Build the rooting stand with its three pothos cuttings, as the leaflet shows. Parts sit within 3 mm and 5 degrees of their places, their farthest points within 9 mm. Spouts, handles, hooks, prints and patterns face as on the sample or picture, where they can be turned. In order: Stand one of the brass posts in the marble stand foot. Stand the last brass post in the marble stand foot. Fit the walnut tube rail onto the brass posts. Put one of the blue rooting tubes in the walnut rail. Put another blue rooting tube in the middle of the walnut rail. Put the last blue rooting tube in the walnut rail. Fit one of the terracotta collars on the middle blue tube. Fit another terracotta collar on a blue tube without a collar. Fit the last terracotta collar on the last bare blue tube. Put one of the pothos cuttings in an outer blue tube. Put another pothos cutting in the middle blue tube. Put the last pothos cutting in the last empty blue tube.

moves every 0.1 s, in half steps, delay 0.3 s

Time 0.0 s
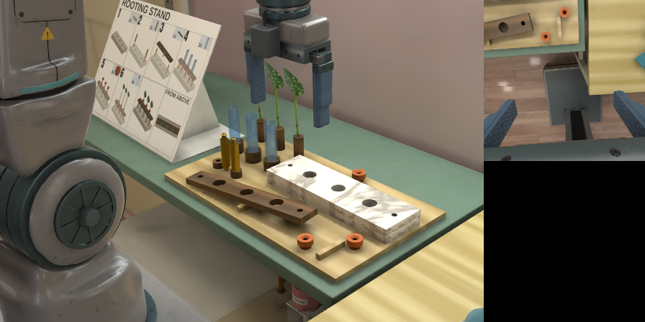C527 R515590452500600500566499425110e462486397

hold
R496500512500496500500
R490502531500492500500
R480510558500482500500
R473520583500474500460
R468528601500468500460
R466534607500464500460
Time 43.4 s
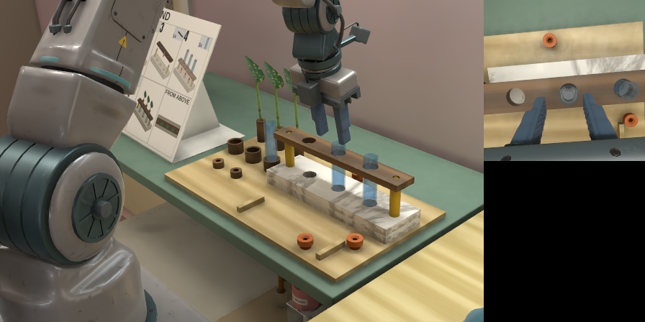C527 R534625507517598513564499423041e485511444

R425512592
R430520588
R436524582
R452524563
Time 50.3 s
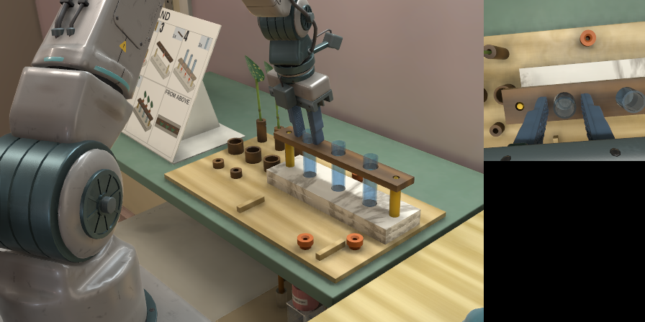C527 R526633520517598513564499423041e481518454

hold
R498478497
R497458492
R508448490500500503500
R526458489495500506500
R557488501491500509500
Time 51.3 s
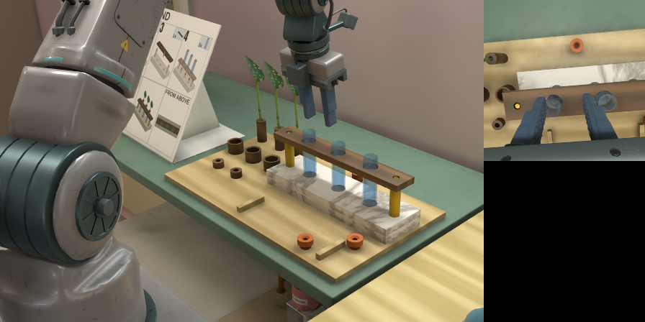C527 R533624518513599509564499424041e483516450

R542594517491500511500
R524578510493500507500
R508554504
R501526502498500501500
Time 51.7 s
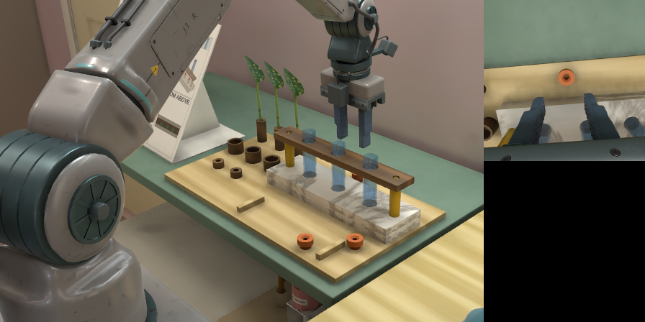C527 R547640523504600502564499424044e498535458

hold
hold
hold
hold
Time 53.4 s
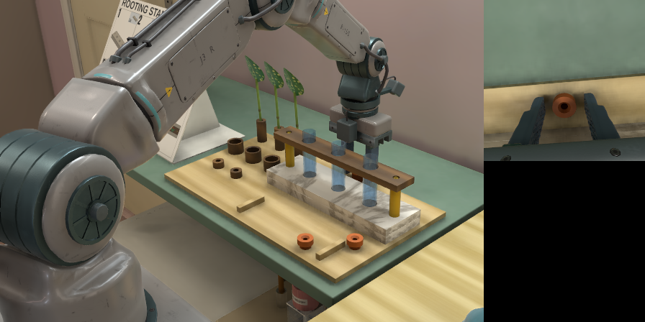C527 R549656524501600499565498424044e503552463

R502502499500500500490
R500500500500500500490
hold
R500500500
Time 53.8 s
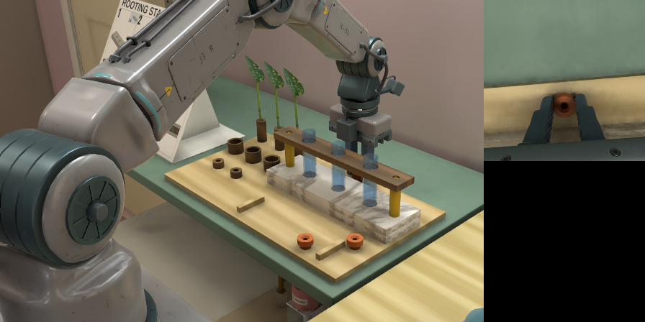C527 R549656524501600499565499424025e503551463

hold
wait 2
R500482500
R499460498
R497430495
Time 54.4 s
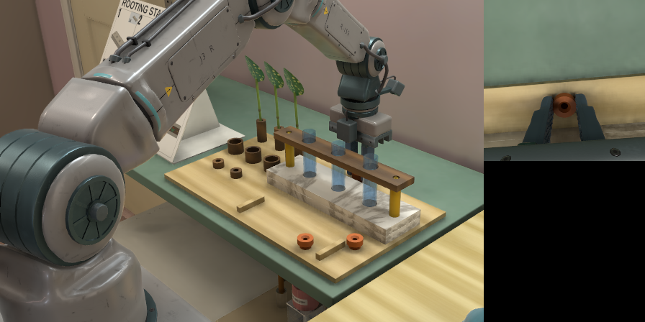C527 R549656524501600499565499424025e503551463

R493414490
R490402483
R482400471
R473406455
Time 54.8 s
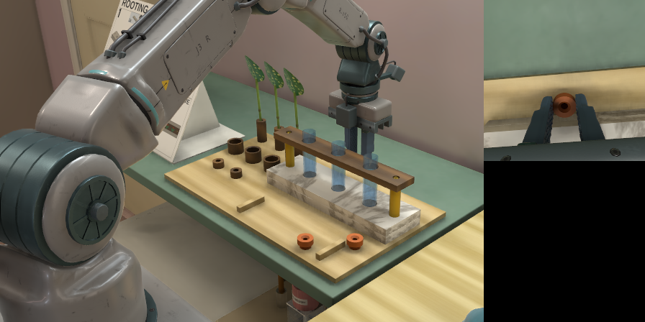C527 R549646523502600500565499424025e502546462

R465420444
R462448439
R464474442
R473504455
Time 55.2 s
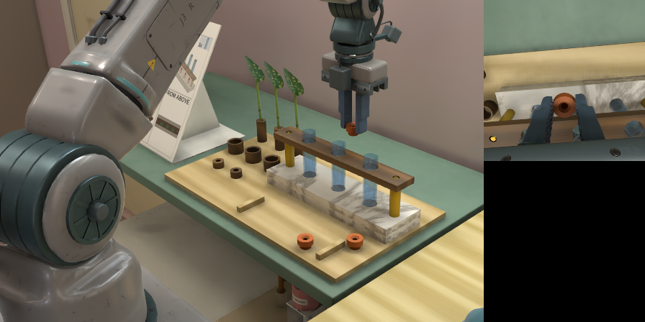C527 R545627517502600500564499424025e497530455

R483520473
R492518489
R498508497
hold
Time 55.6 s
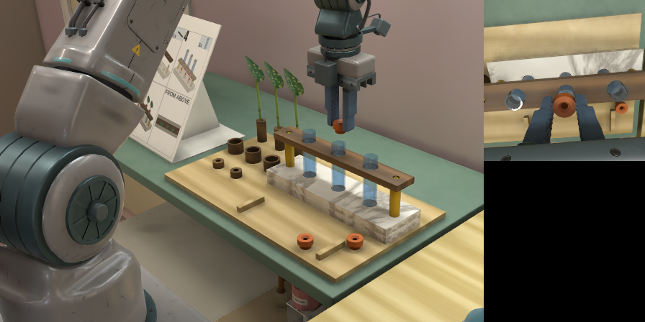C527 R538623506501600500564499424025e492517447

hold
R500508500
R500516500
R500522500
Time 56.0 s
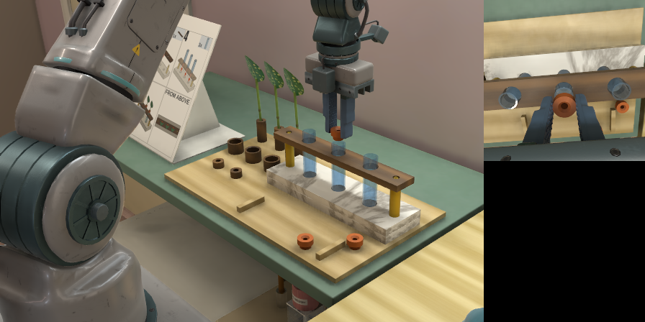C527 R538624505501600499564499424025e492517447

R500522500
R500520500
R500520500
hold
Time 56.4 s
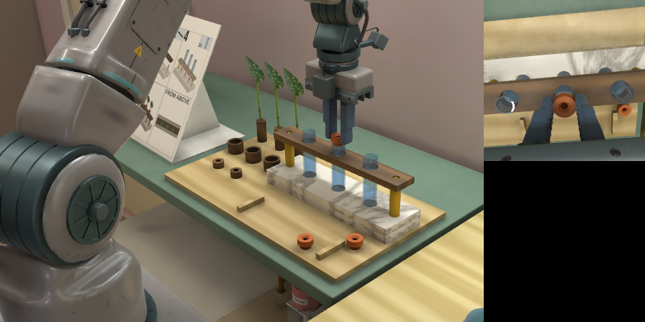C527 R537628505501600499564499424025e493518448

hold
R500508500
R499502498501500502518
R499500498
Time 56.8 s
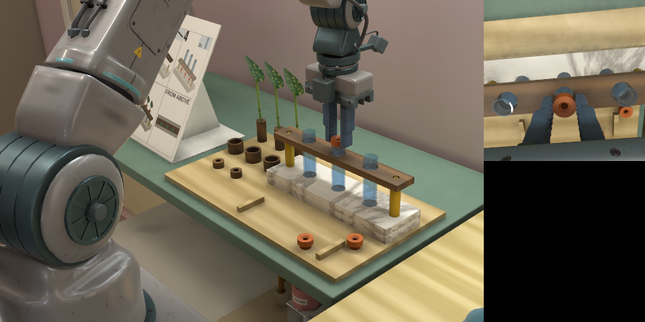C527 R538629505501600499564499424025e493519448

hold
hold
hold
hold
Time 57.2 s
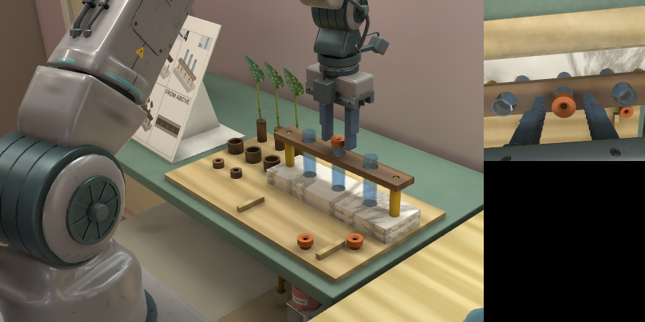C527 R537629505501600500564499424043e493519448

R498482497
R492468489
R479468466
R463486440
R452512421
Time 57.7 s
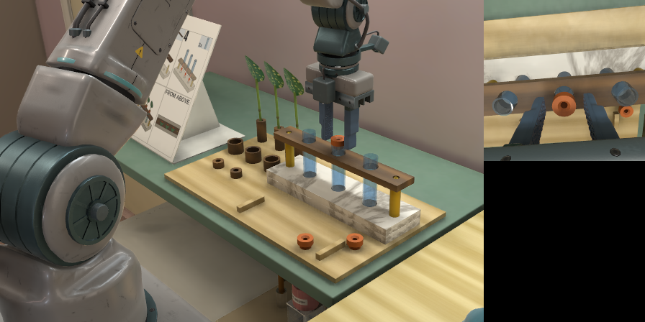C527 R537628505501600500564500424043e493518447

R447536410499500498490
R450556408
R457566411
R469576421
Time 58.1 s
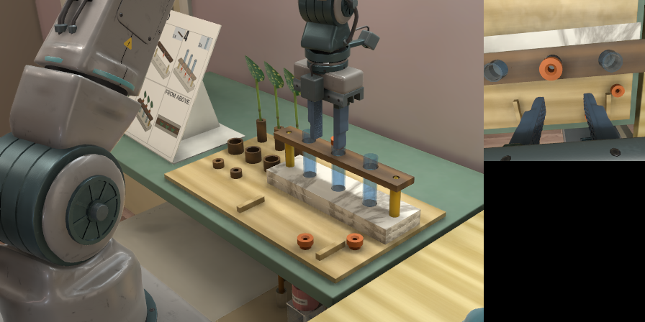C527 R531625495501600500564500424043e489510440

R477582436
R488572459
R495552479
R500528493
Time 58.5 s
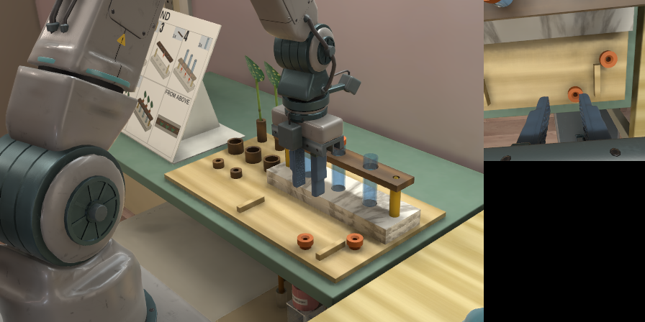C527 R522638477501600500564499424033e488507437

hold
hold
hold
hold
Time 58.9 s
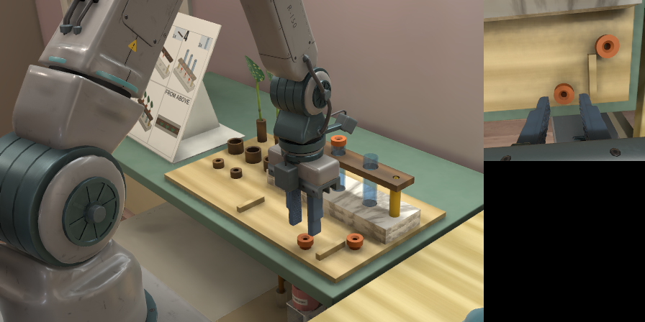C527 R520649471501600500565499424033e493512440

R501514502
R501526502
R501534502
R500528500501500502500
R499518498
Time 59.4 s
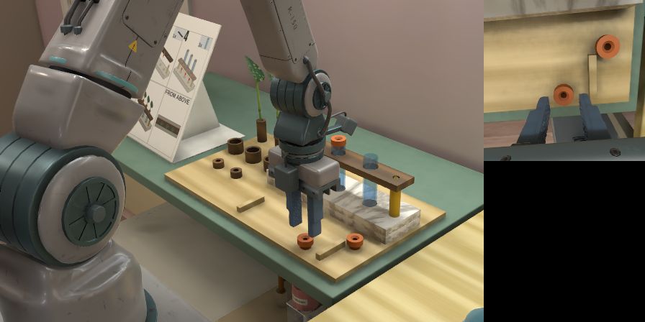C527 R520650471501600500565499424033e493512441

hold
hold
hold
R500500500500500500467
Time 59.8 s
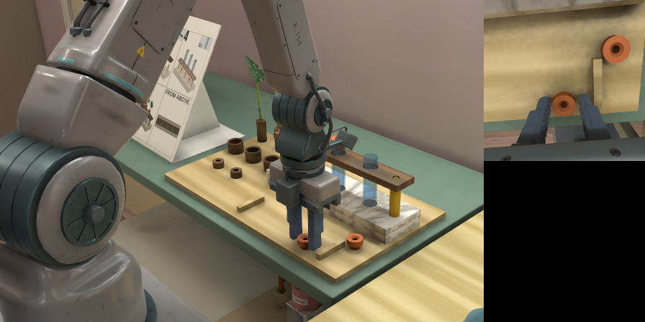C527 R520656471500600500565500424033e496516443

hold
hold
hold
hold
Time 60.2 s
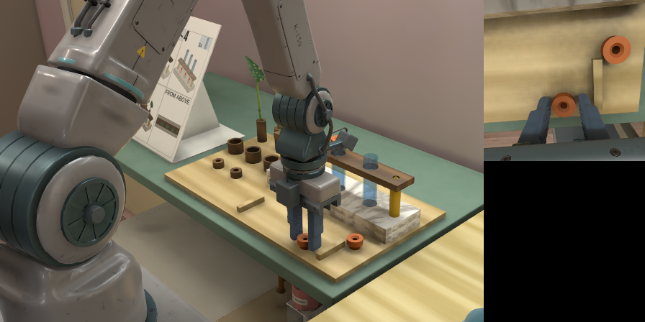C527 R520656471500600500565500424025e496516443

hold
R501480502
R504458502
R517430510
R532416517
R548410530
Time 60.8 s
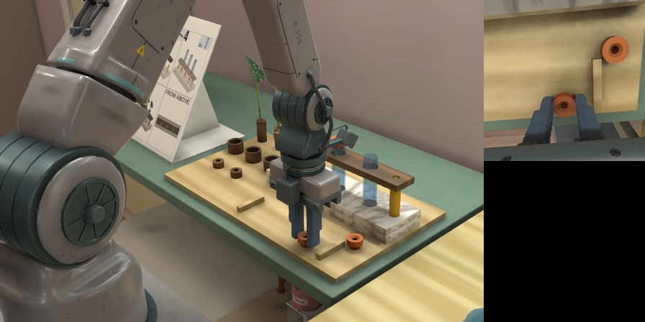C527 R520654472500600500565500424025e496516443

R559416539
R568424548
R573434551
R573448551
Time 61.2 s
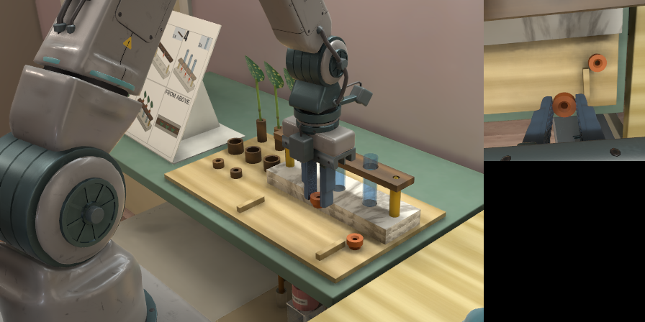C527 R529635477500600500564500424025e491507435

R569466549e519528523
R555490540e520532528
R538508530e519528523
R519510513e514516512
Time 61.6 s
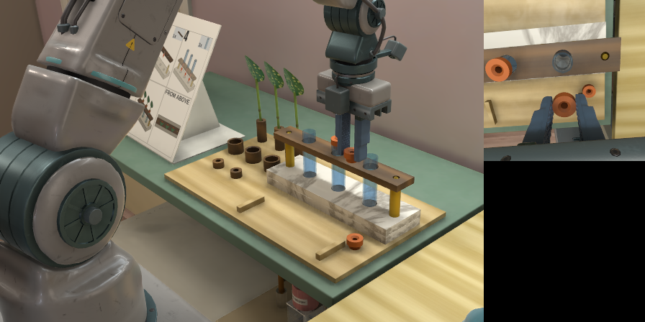C527 R544623487500600500564500424025e495511437

Re505506504
R500500500
hold
R500502500
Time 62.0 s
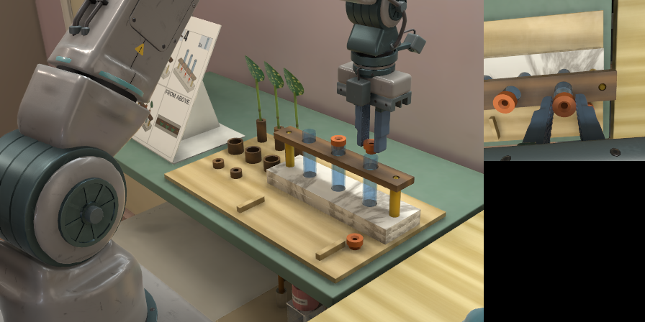C527 R549625491500600500564500424025e497514440

R498508501
R497516502
R500520503
R501522502
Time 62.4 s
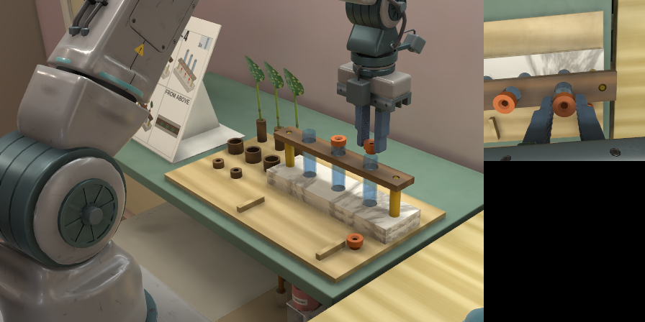C527 R549625491501600500564500424025e497514440

R500520500
R499520498
R499516498
hold
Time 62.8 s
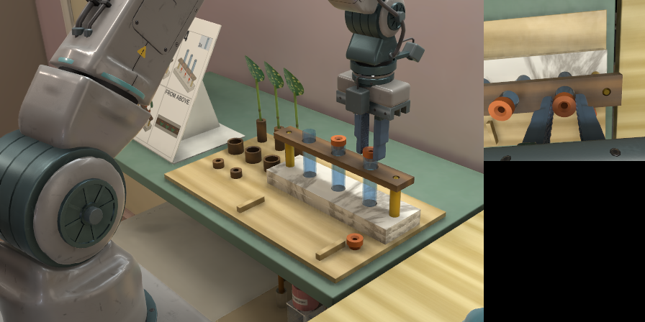C527 R549629492501600500565500424025e498516441

hold
R499508498
R499502498498500501518
R500500500
R500498500
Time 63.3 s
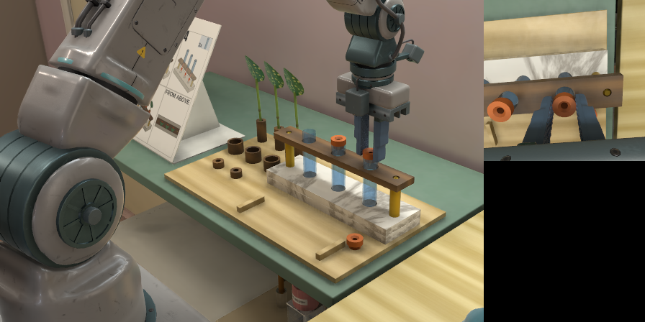C527 R549629491501600500565500424025e499517442

hold
hold
hold
R499482498500502500500
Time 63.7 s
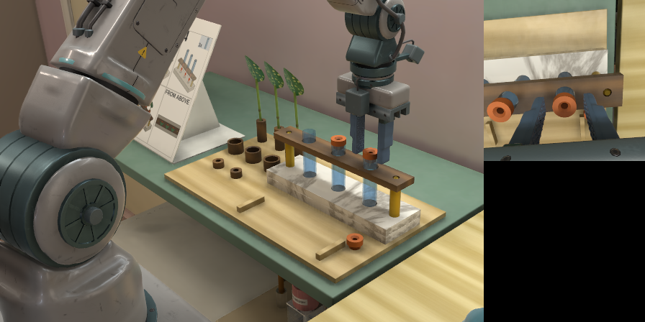C527 R549629491500600499564499424043e498517442

R495468493500506500500
R486464476500514500500
R473478458500524500500
R463504438500536500500
R461532427500546500500
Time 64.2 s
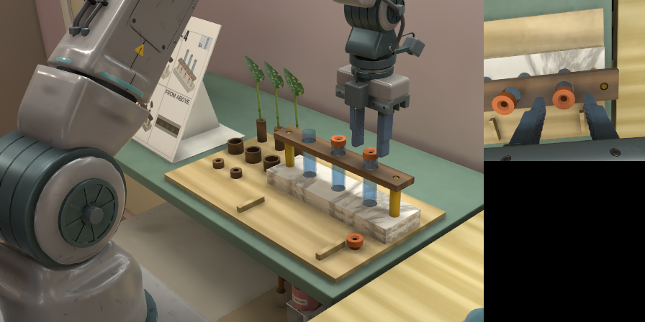C527 R548625491500600500562499422043e497515440

R469560429500552500500
R481578438500554500500
R492588457498550501500
R500588473498544501500
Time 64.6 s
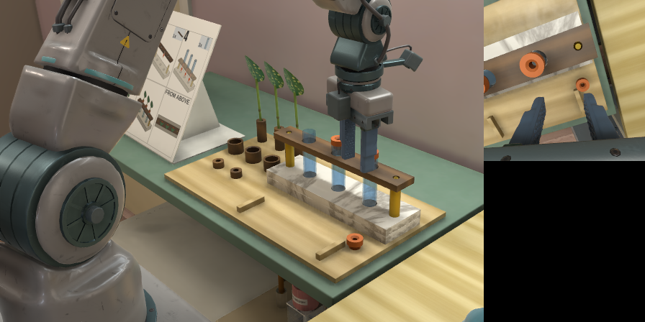C527 R540629476501600500535500406043e492508436

R504570488499532498500
R503548493499520498500
R500522500
R500508500500504500500
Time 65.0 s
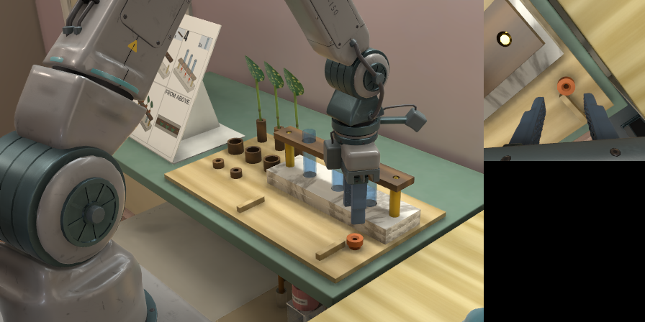C527 R540645470500600499506499400043e495513440

hold
hold
R500512500
R500526500501498502500
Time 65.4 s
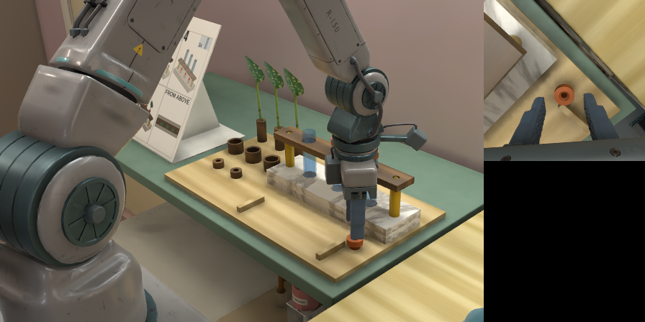C527 R540649469501600499500499400043e497517443

R500534500
R503528500
R500518500
hold
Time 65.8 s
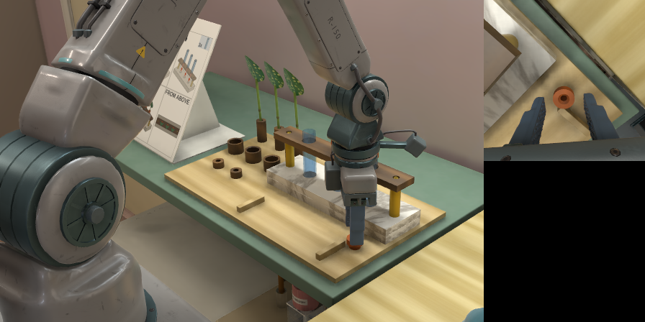C527 R540653469500600499500499400043e499519444

hold
hold
R500500500500500500460
R500500500500500500460
R500500500500500500474
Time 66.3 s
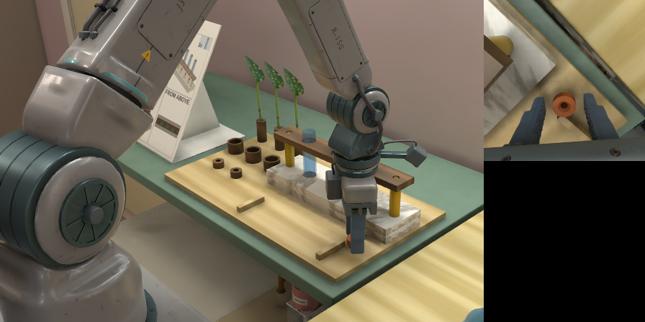C527 R540656469500600499501499400043e501521445

hold
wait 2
R498478501500498500500
R496454505500494500500
R487426519502484499500
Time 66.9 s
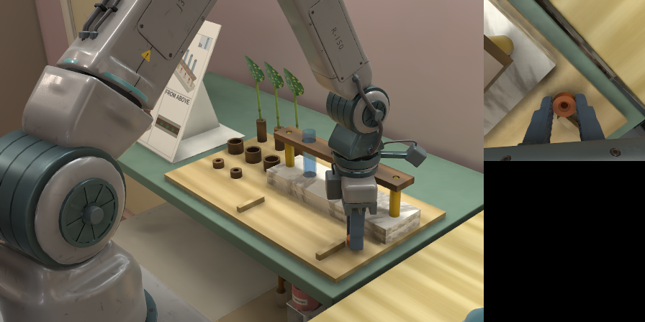C527 R540656470500600499501499400025e501521445

R474414536500476500500
R464412560500468500500
R461422576500464500500
R461434591500460500500
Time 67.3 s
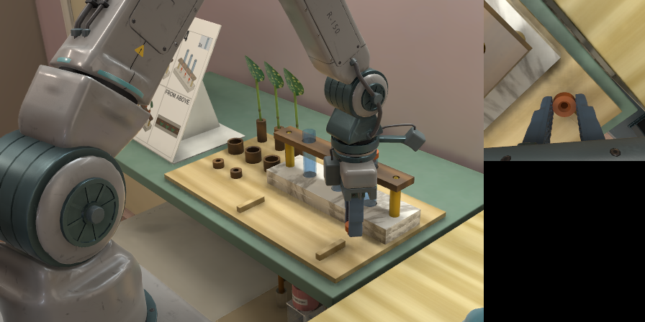C527 R539648471500600500505500400025e497516442

R466444597498460501500
R472452606500460500500
R478460608500462500500
R484472609500464500500
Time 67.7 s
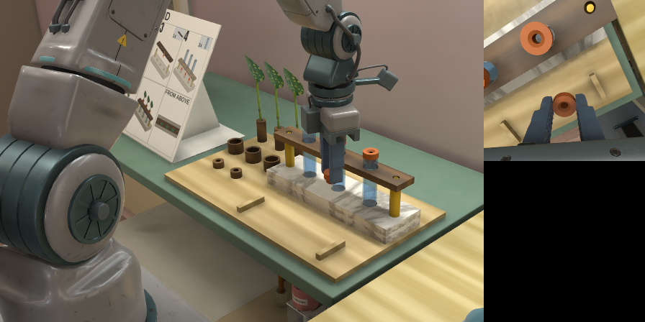C527 R531631486501600500530500404025e487509441

R491484602500470500500
R495504579500476500500
R499516550502484499500
R501514522
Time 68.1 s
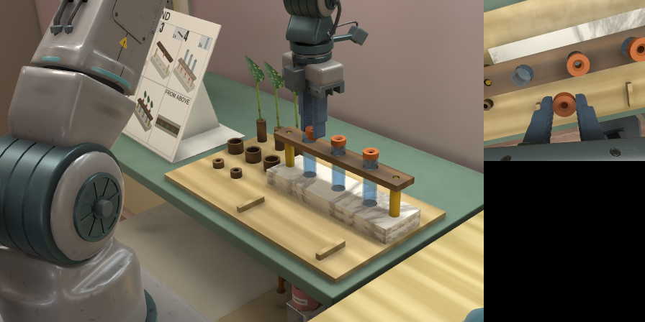C527 R526622510501600499557499418025e485516450

hold
R500500500
hold
R500502500
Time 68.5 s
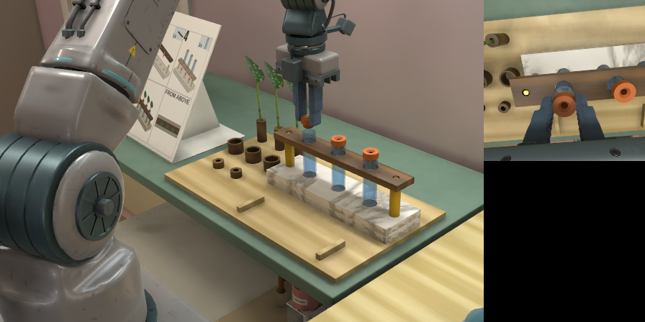C527 R526624519501600499564499423025e486521454

R502506499500500503500
R503512498
R503516498498500501500
R500516500
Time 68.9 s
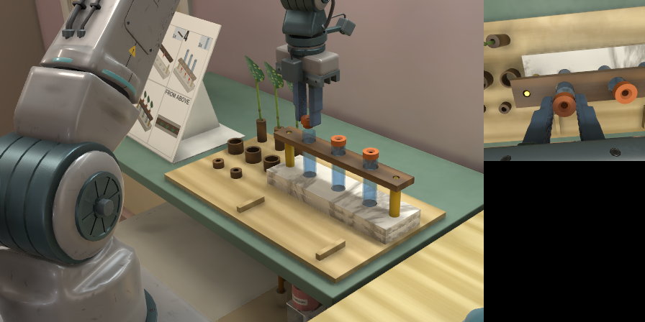C527 R526625519501600500564499423025e486521454

R498516501
R500516500
R500516500
R500516500
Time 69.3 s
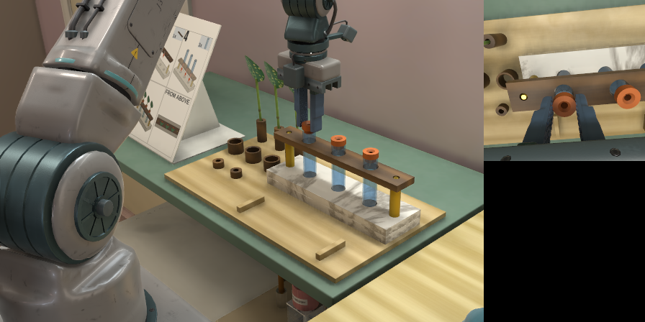C527 R526628519500600499564499423025e487523455

R500518500
hold
hold
R500508500
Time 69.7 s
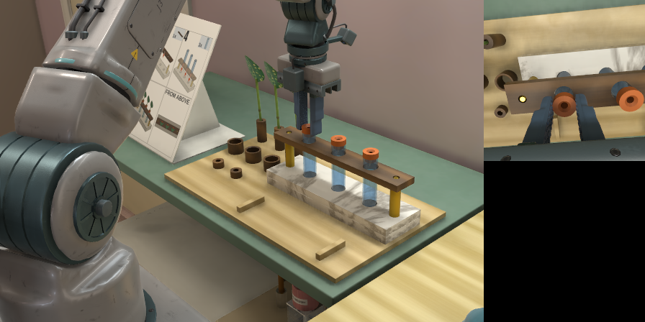C527 R526629519500600499564499423025e487523456

R500502500498500501518
R500500500
hold
hold
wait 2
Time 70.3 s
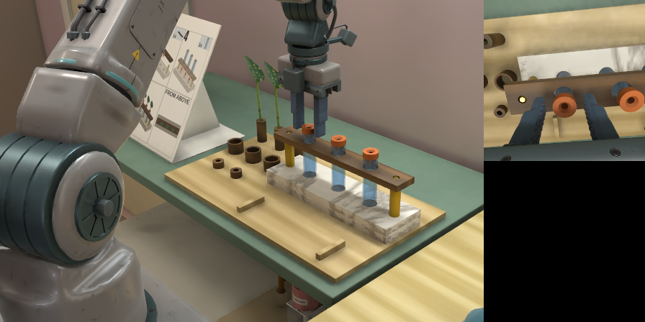C527 R526629519500600498564499423043e487524456

R501482502503500498500
R501464504505500494500
R497460510509498489500
R493472515513498484500
R489482522516500481500
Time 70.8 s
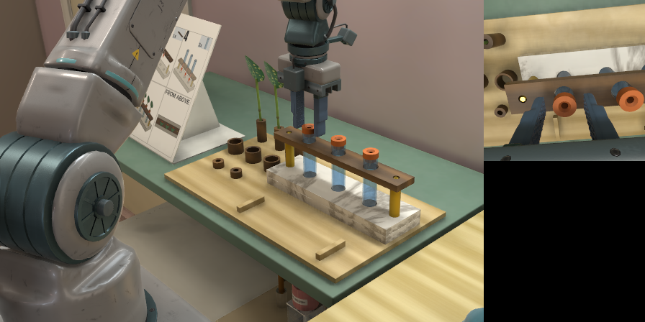C527 R526628519500600499564499423043e487523455

R486488529518500477475
R485496535520500473500
R485502538524500471500
R483504539525502470500
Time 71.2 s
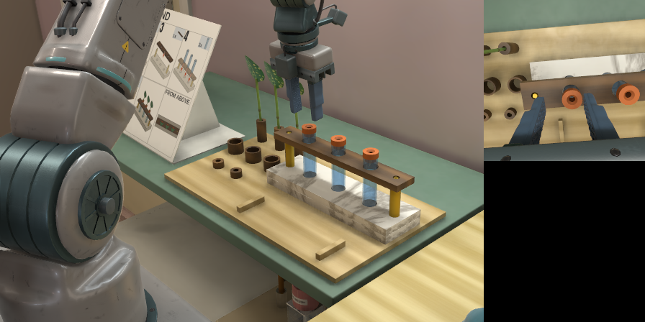C527 R525621523510599507565499424043e481517452

R482506537525500470500
R482508537526500467500
R485510538526500467500
R486510539527500469500
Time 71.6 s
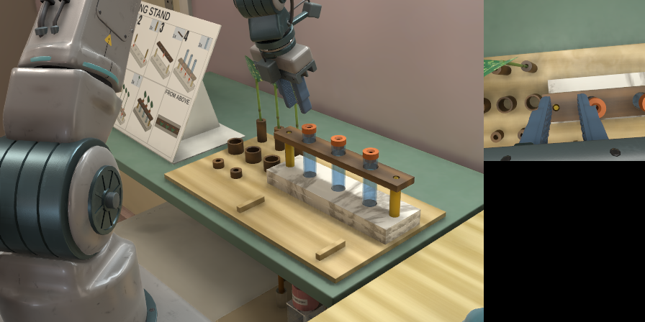C527 R522621530529593523564499423018e470514454

R488512538525502470500
R490510539524502471500
R490508539521500471500
R496506532517500476500
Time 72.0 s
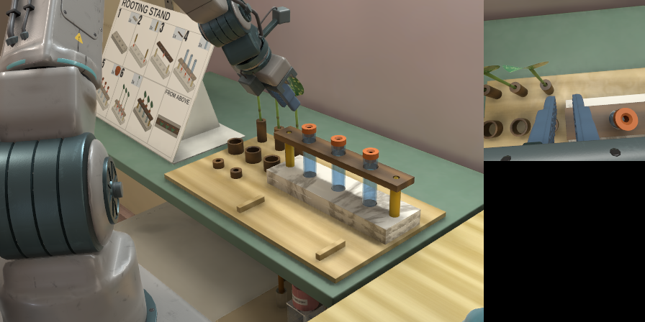C527 R518623538548579539564498423018e450520460

R499506523513500484500
R501502512
R502502503503500498500
hold
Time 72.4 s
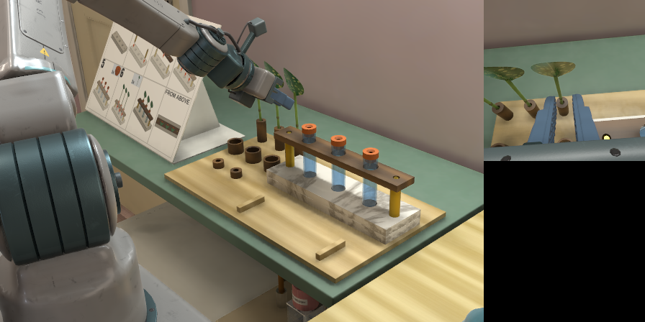C527 R516624547562560550564498423018e425539468

hold
R513504508499502498495
R523510518
R528512522
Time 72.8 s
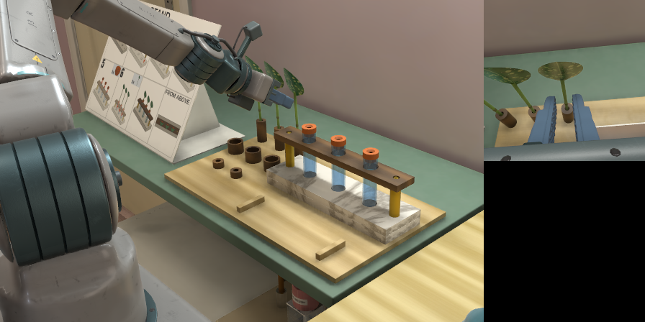C527 R516625548563558552564498423018e424541469

R524510520
R515506511
hold
hold
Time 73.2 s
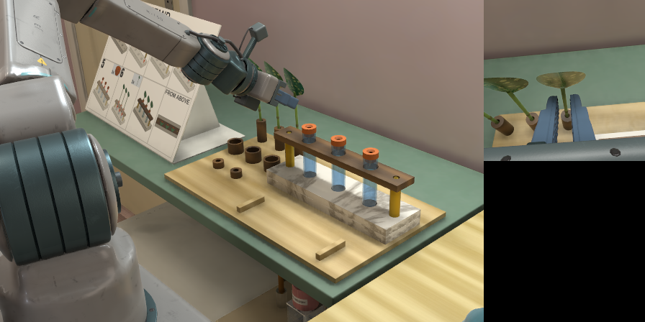C527 R520626551564557551563497423013e427544471

R499498498502500499500
hold
hold
R500500500500500500497
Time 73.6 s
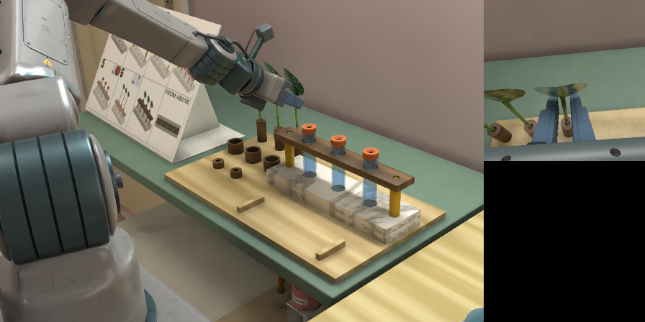C527 R521627552564558551563497423013e430545472

hold
R500500500500500500497
hold
R502498499500500500497
